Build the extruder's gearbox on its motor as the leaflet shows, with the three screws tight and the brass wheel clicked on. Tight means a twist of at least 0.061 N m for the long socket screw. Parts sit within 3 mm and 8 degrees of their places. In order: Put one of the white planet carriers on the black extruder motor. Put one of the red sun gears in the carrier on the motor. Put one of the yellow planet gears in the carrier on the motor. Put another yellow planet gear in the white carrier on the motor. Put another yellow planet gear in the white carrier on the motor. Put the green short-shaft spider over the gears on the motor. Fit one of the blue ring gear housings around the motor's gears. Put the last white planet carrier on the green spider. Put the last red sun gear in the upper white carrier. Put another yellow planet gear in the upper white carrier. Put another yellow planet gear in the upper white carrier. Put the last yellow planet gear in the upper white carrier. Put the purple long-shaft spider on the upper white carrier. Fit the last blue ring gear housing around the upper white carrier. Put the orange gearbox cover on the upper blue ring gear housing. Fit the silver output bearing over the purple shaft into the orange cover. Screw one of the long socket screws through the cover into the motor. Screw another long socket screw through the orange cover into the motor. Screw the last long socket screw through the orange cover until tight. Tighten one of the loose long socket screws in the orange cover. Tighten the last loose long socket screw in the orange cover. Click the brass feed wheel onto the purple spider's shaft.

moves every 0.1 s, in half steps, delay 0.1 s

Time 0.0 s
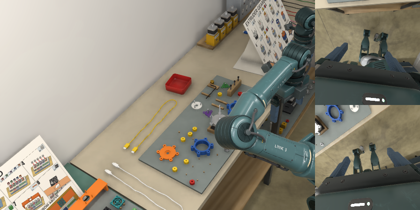C542 R611734541500600500580500559110e680698561 L581719471500600499580500560110e531679416

hold
B504502504
B516506514
B531511527
B544516539
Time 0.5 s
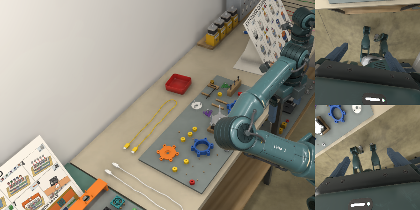C542 R606733542500600500579500561110e676698563 L577719471500600500578500562110e530679415

B551520546
B553521547
B548518543
B538514534
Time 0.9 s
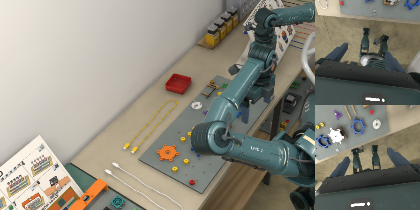C542 R573734548501600500570500571110e643698576 L554719473501600500570500572110e516679412

B524509522
hold
hold
hold
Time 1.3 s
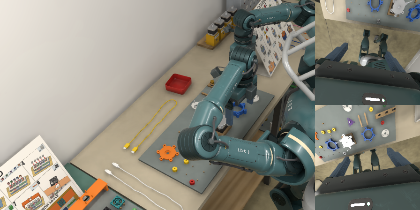C542 R559734548501600500566500575110e623698582 L545719473501600500566500575110e508679409

hold
hold
hold
hold
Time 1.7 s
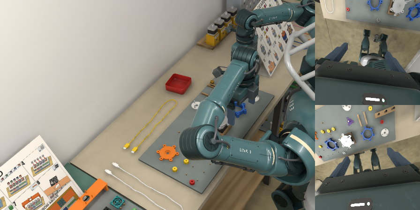C542 R560734548501600500567500575110e624698582 L546719473501600500566500575110e509679409

R508504509500502500460 L488504498500500500460
R516514522500506500460 L473514494500498500460
R531548541500510500460 L451546488500496500460
R542584554500512500460 L433582485500496500460
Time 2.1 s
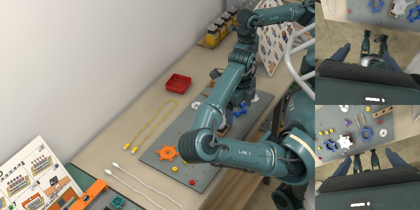C542 R563736551500600500569500573096e627699583 L542721472500600500565500576092e508681408

R548604562499514498500 L424602485500496500460e478572453
R548604562500514500500 L421604484500496500460e486570452
R547602558500514500500 L423602483500496500460
R541600550500512500500 L423604483501496502500
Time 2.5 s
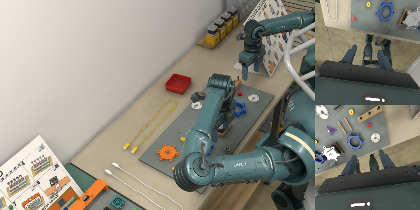C542 R573757564500600500575500566060e641710588 L526742469501600499563500578056e503695399

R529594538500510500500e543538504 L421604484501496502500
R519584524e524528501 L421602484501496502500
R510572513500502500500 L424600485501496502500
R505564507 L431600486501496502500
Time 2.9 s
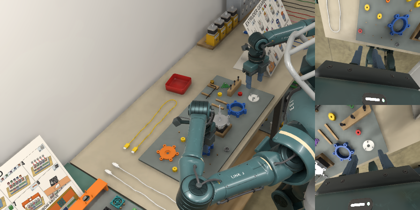C542 R578776571501600499579500561060e650718590 L510764465501600499561500579030e503709391

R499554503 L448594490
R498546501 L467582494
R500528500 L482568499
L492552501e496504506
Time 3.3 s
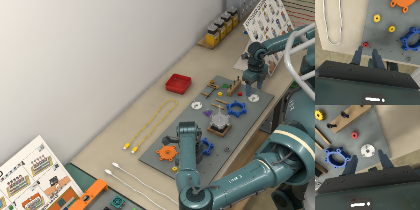C542 R579787571501600499579500561060e650723590 L501783462501600499560500580030e503717388

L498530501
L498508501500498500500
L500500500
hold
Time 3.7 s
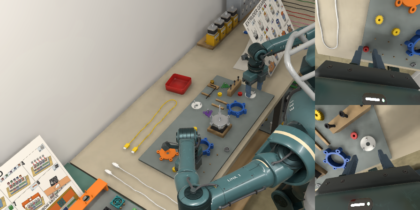C542 R579787571501600499579500561060e651724590 L500788462501600499559500580030e502717389

hold
R495496513
R489494526500502500500
R487502531
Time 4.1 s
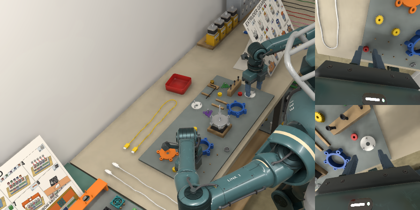C542 R578786573501600499579500561060e650724590 L500788462501600499559500580030e502717389

R488514529
R493526518
R497530508
R500530500
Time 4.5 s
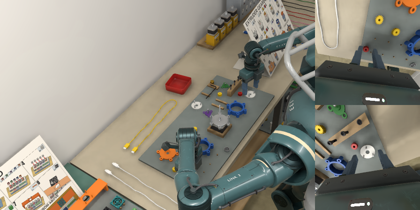C542 R576790578501600499580500560060e649725590 L500788462501600499559500580030e502717389

R500528500
R500520500
R500508500500500500460
R500500500502500499460
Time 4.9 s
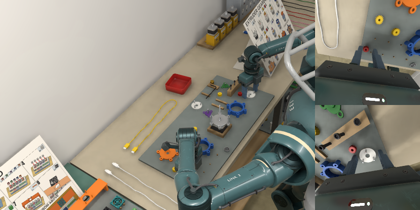C542 R576795578501600499580500560060e649727590 L500788462501600499559500580030e502717389

R500500500502500499460
R500500500500500500460
R500496500500500500490e503490501
R499472498500500500490
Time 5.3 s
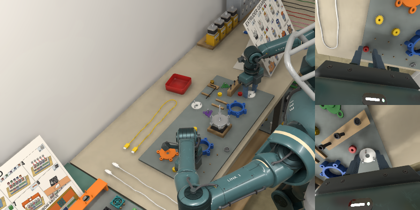C542 R576795578501600499580500560046e648727590 L500788462501600499559500580030e502717389

R491446489500498500490
R472432464500494500500
R450430439500490500500
R432436418500486500500
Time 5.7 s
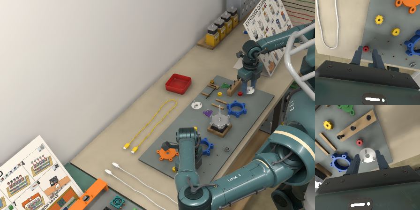C542 R572784573501600500578500563046e646723590 L501788462501600499559500580030e502717389

R423446407500486500500
R422452403500484500500e392468476
R421452401498484501500
R421452401498484501500
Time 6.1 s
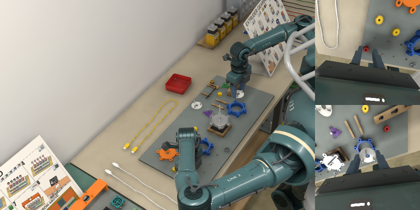C542 R556772554501600500571499571046e626717587 L500788462501600499559500580030e502717389

R422456403500484500500
R425468406500486500500
R433488415500488500500
R453522442498490501500
